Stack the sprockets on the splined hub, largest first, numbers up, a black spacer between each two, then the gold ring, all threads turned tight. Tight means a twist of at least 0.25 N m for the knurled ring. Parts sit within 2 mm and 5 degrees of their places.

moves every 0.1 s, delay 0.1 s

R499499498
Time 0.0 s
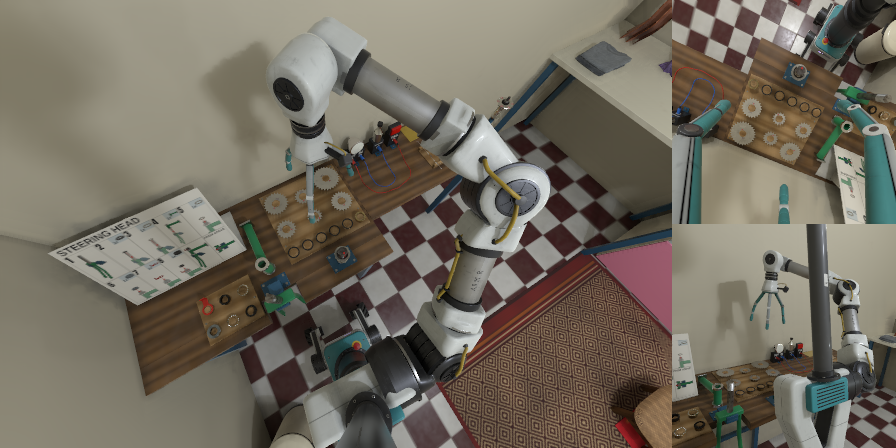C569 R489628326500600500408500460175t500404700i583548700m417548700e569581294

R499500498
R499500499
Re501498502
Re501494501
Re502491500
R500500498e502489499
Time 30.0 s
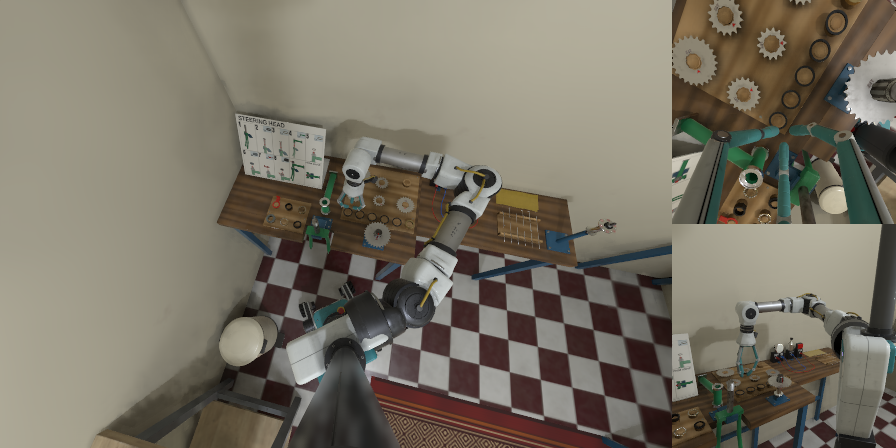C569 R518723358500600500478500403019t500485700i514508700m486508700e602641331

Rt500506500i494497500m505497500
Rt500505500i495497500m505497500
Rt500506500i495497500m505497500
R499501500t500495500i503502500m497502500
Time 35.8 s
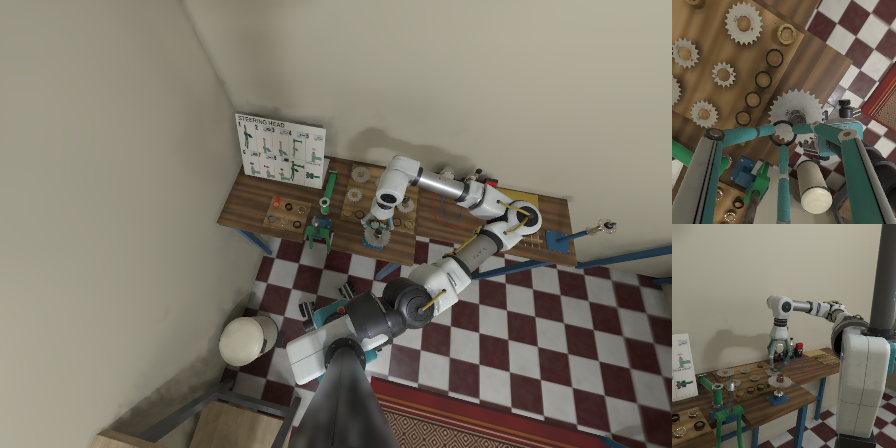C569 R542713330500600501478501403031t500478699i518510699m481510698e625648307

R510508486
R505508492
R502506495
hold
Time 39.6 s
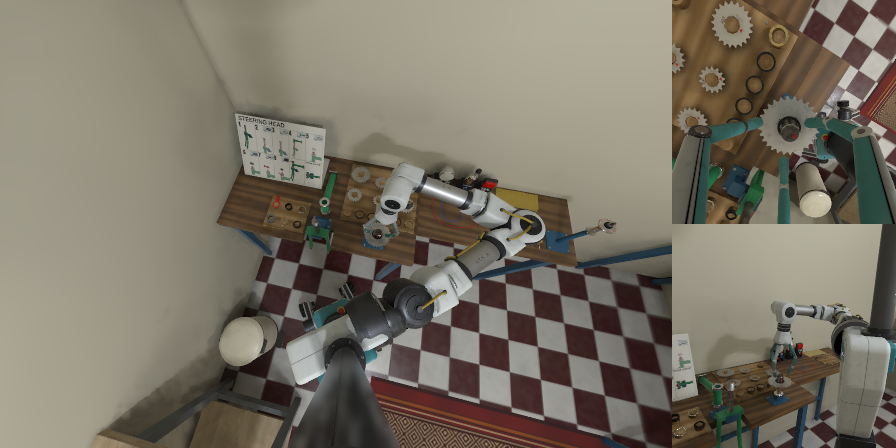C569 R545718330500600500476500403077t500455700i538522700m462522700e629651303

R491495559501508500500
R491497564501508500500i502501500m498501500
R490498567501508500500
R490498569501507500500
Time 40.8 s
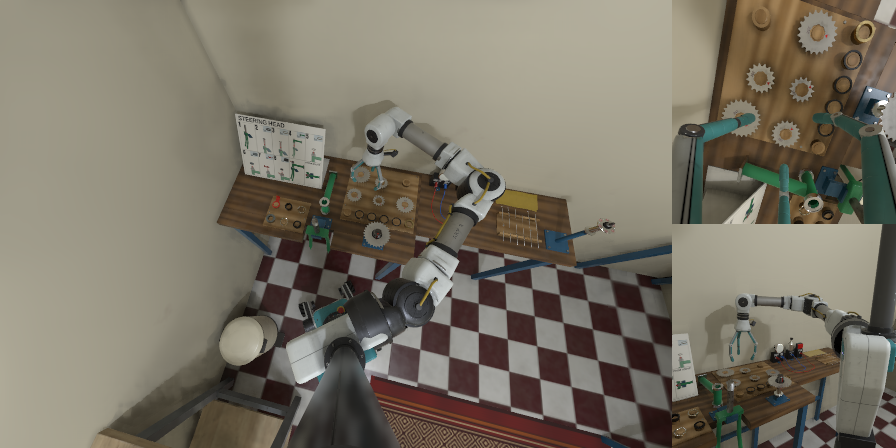C569 R537719390500600499454499411100t500444700i549528700m451528700e603642331

R492535557501508500500
R493544548501508500500
R495550535502508500500
R496551522502507500500
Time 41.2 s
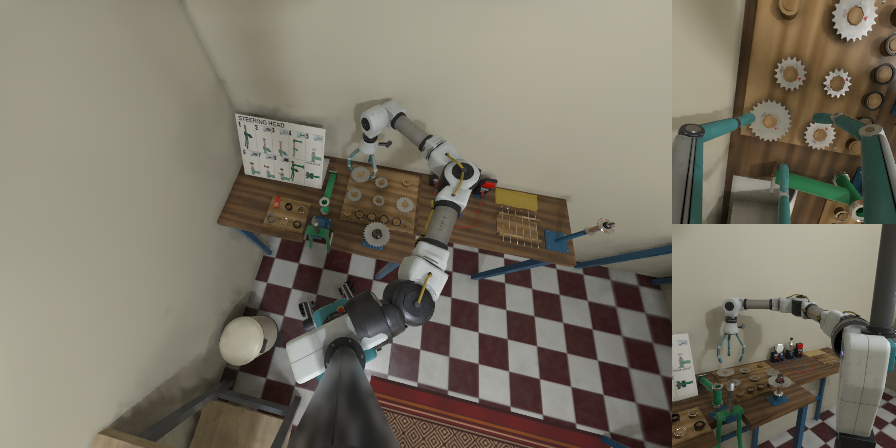C569 R535728409500600499447499415100t500444700i549528700m451528700e590645339

R498544510502507500500
R499536503501507500500e491515505
R499526500
R499518499501504500500
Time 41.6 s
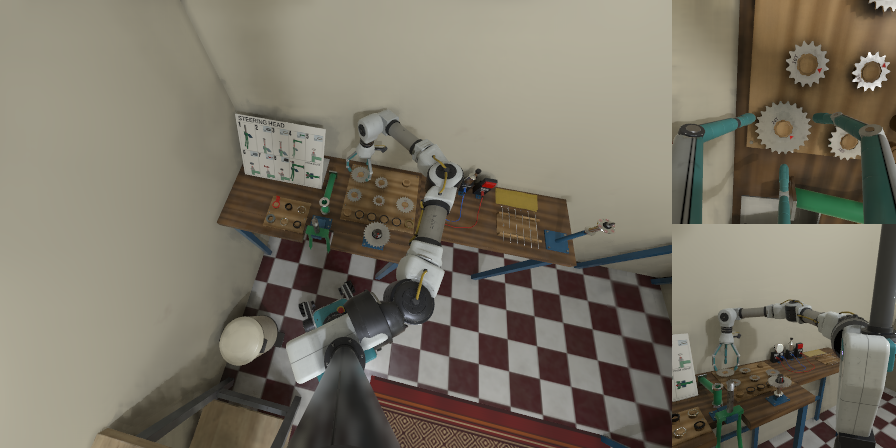C569 R534743414500600499441499419100t500444700i549528700m451528700e584652342

R500510499
R500505498
hold
hold
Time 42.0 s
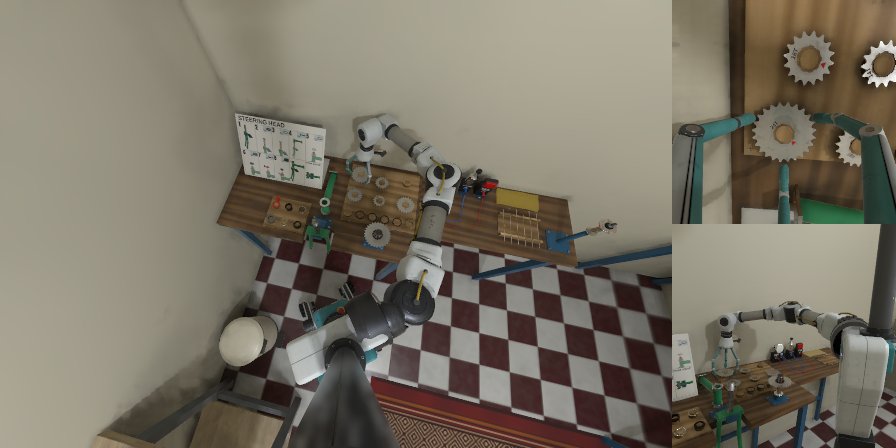C569 R534747414500600500438500421100t500444700i549528700m451528700e584652342

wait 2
Rt500502500i498499500m502499500
Rt500504500i496498500m504498500
Rt500505500
Rt500505500i496498500m504498500
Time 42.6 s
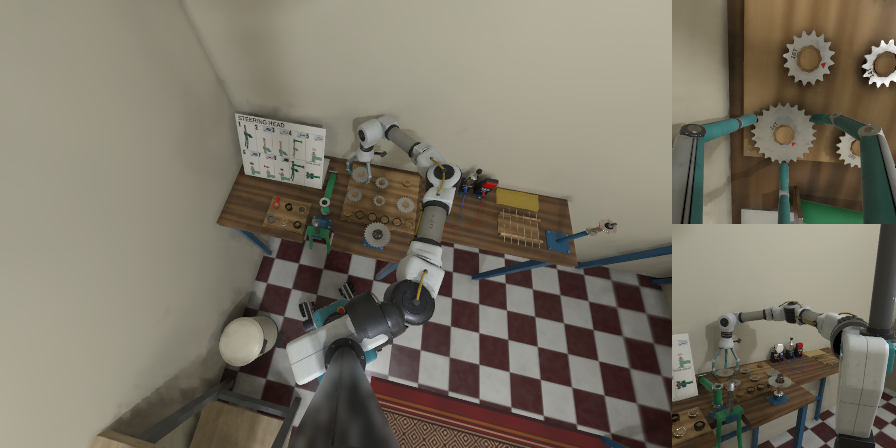C569 R534747414500600500438500422094t500447700i546527700m454527700e584652342

Rt500500499i496498500m504498500
Rt500499500i500500499m500500499
Rt500504500i495497500m505497500
Rt500509499i491495499m509495499
Rt500508499
R500500499t500509499i489494499m510494499
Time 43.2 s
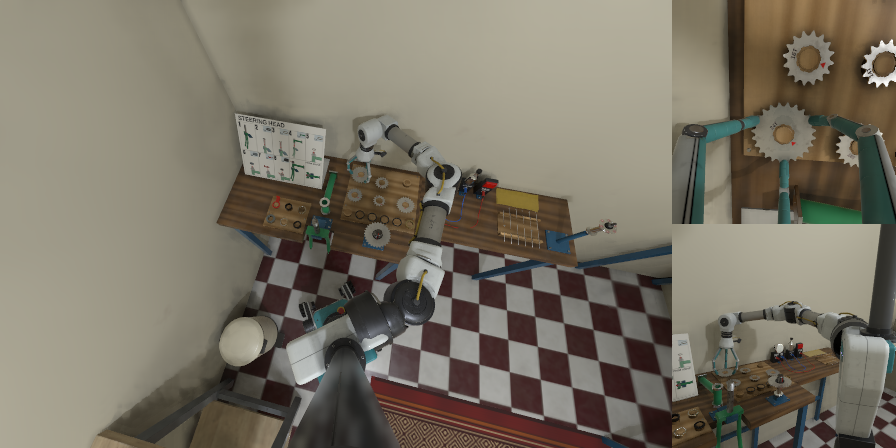C569 R534747414499600500438500422081t500453699i541523699m459524699e584652342

Rt500508500i489494499m510494499
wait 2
R500498499
R500496499
R500492499
R499487498500499500500
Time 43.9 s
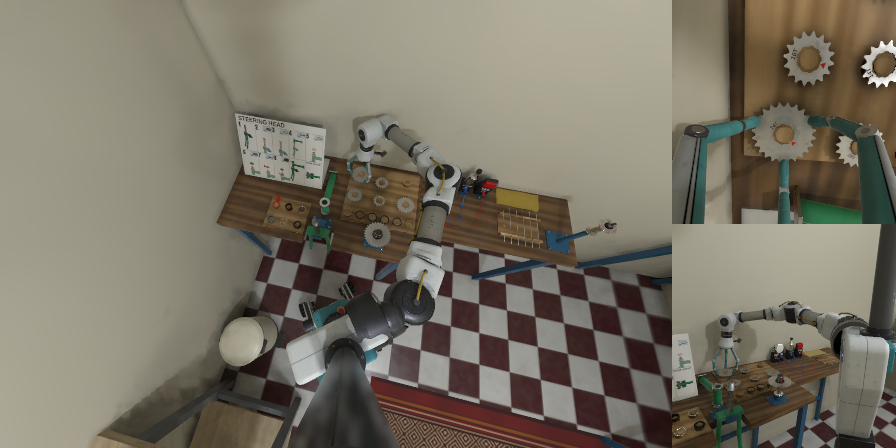C569 R534747414500600500438500421081t500454699i540524699m459524699e584652342

R499479498500496500500
R499471497500493500500
R500461495500491500500
R500452490500490499500
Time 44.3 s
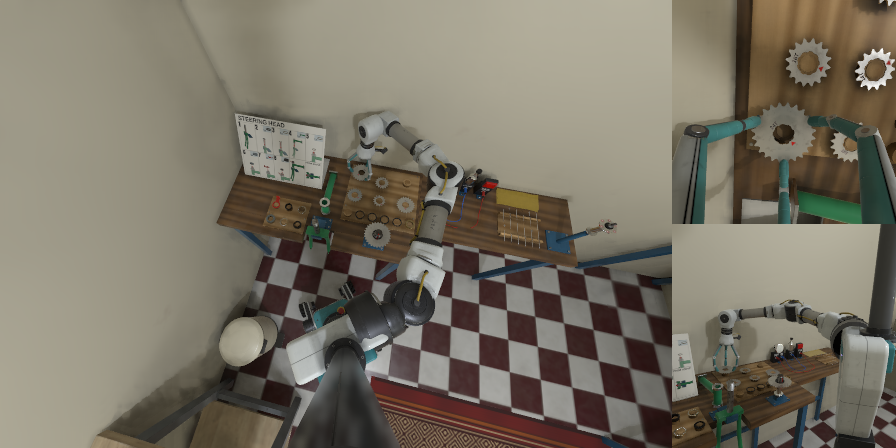C569 R534741414500600500441500419081t500454699i540524699m459524699e585650341

R502445479500490500500
R504444466500489499500
R507449452500489500500
R508457441500489500500
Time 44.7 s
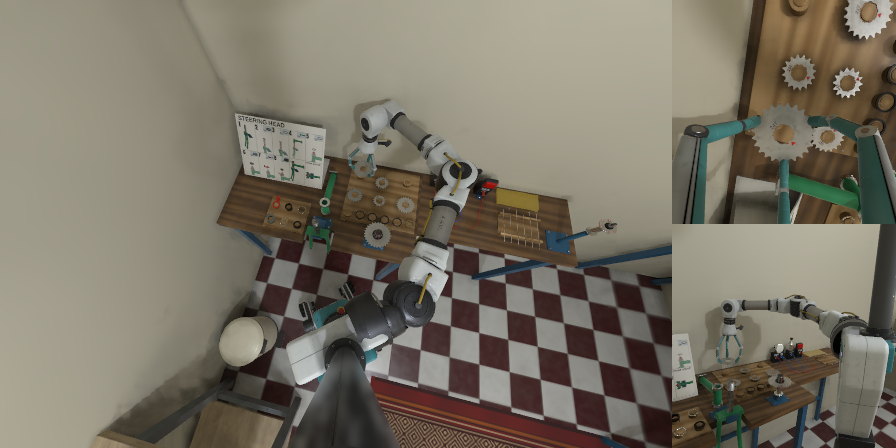C569 R535725408500600500451500413081t500454699i540524699m459524699e590644338

R509468433499489500500e543492472
R509476429499489500500e542496470
R509484426499489500500e541501469
R509489425499489500500e540506468
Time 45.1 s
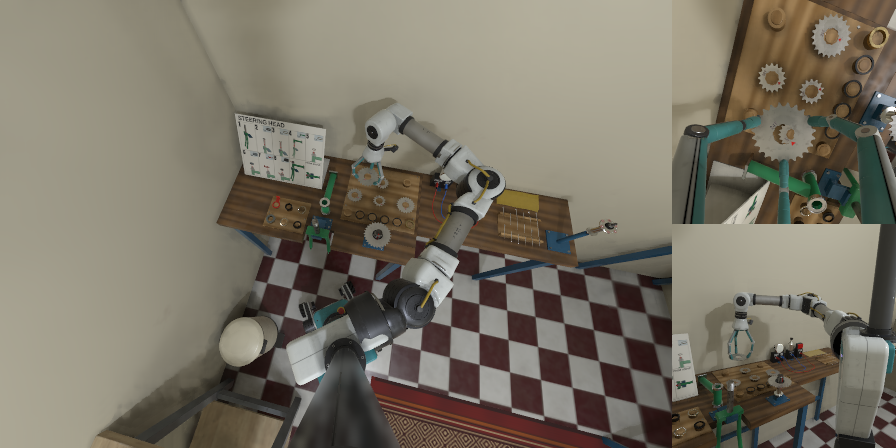C569 R538716388500600501461501408081t500454699i540524699m459524699e603641330

R509493424499489499500e537509467
R509496424499489499500e535511467
R509498424499489500500e533513467
R509499424499489500500
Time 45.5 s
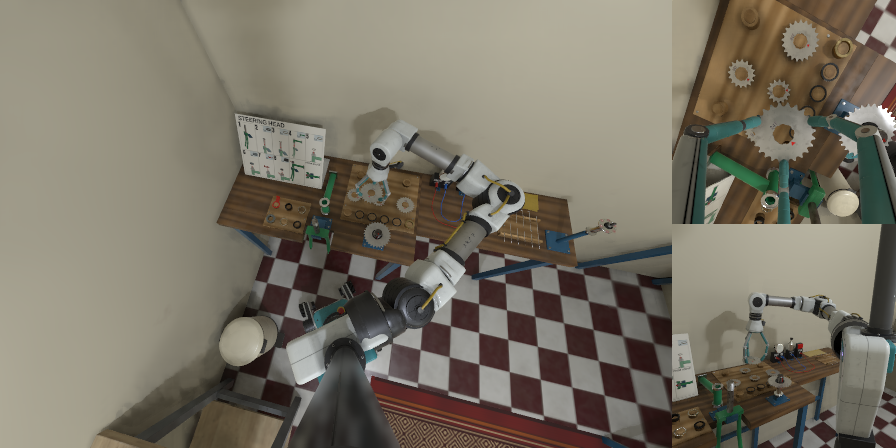C569 R540714366500600501472501404081t500454699i540524699m459524699e614643320

R510498424499489500500
R509499425499489500500
R508499432499490500500
R507499441499490500500
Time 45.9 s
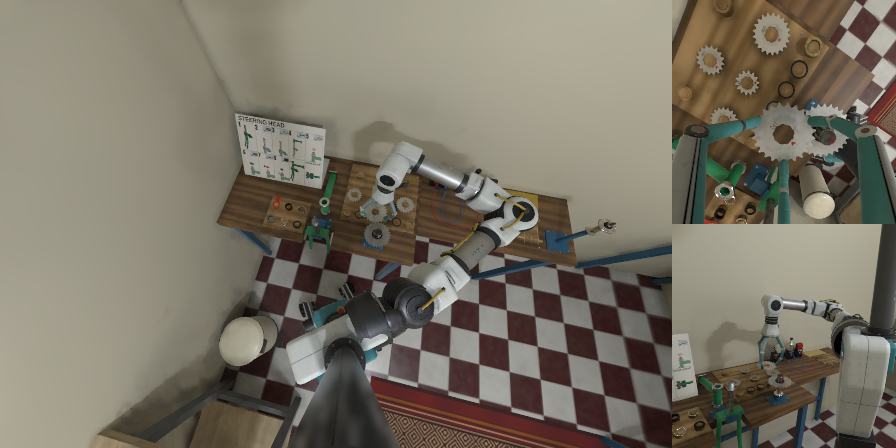C569 R543714344500600501483501401081t500454699i540524699m459524699e623647310

R506501452498489499500
R504503462499489499500
R503506473499489500500
R502508482499490500500
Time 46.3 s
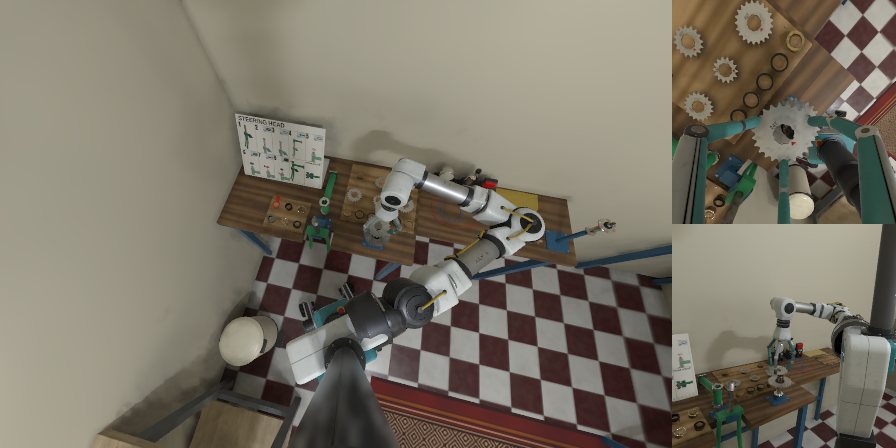C569 R545715330500600501495501400081t500454699i540524699m459524699e628650303

R501508489499492500500
R500506494
hold
R499501498
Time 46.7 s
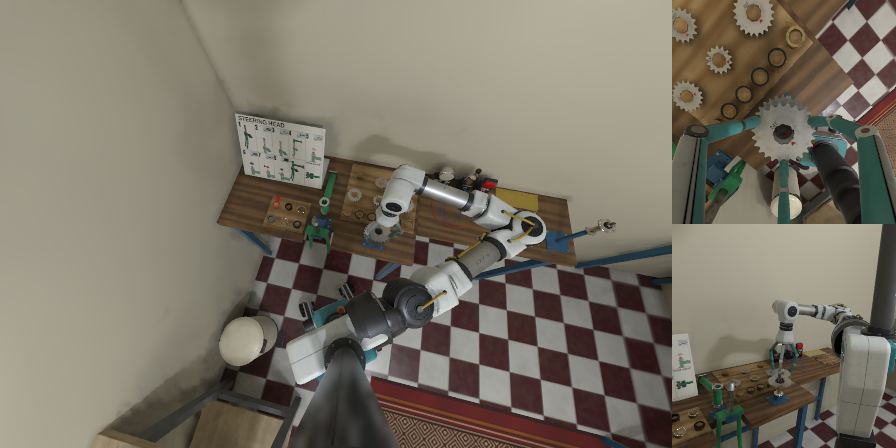C569 R545718326500600500503500400081t500454699i540524699m459524699e629651301

hold
hold
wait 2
R499500499
R500501499
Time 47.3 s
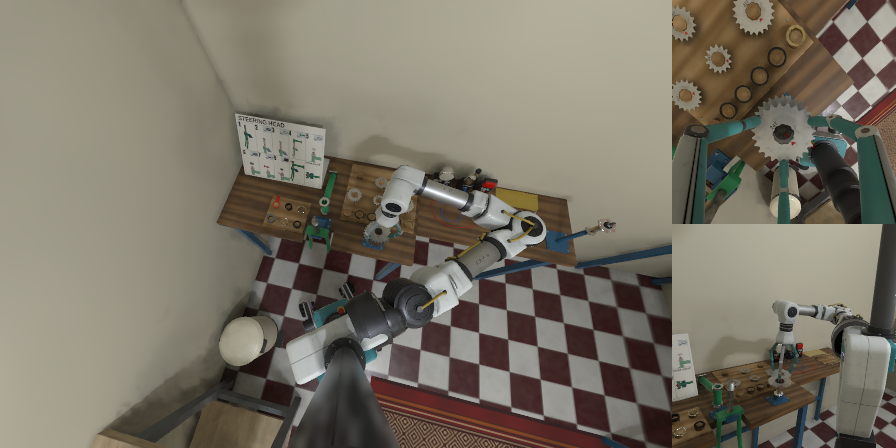C569 R545718326500600500503500400081t500454699i540524699m459524699e629651301

R500503499
R500504499
R499505499
R499505499
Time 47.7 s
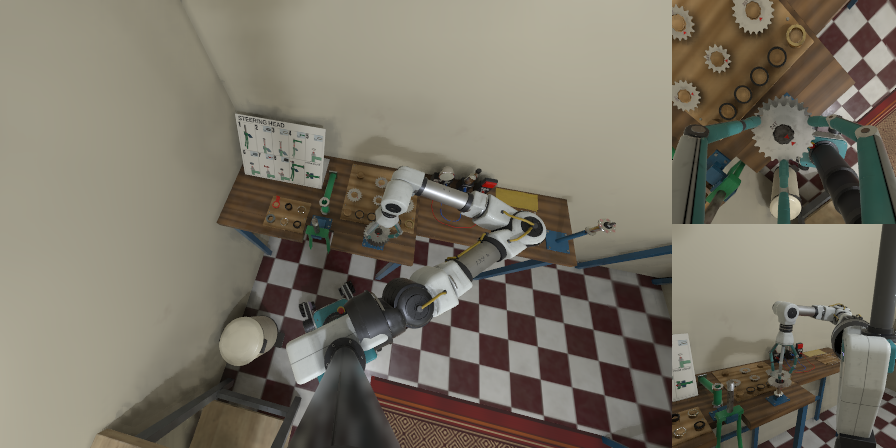C569 R545719326500600500503500400081t500454699i540524699m459524699e630652301

R499506499
R499506499
R499506499
R499505499
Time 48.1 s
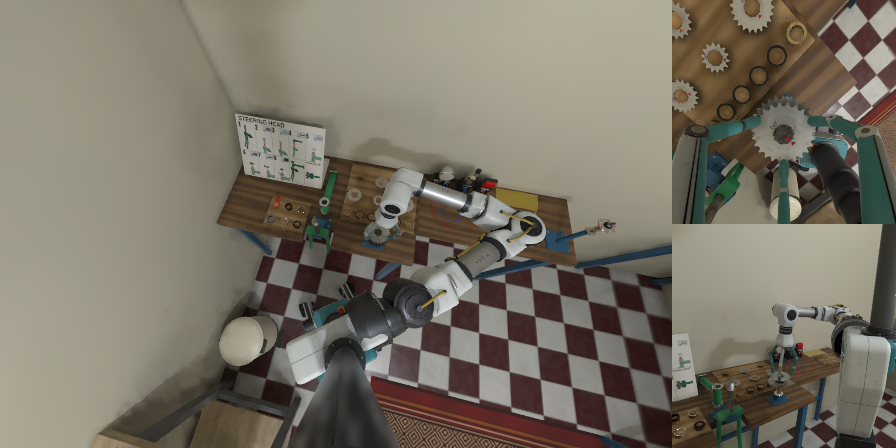C569 R545722326500600500503500400081t500454699i540524699m459524699e630652301

R499505498
R500505498
R500506498
R500506499
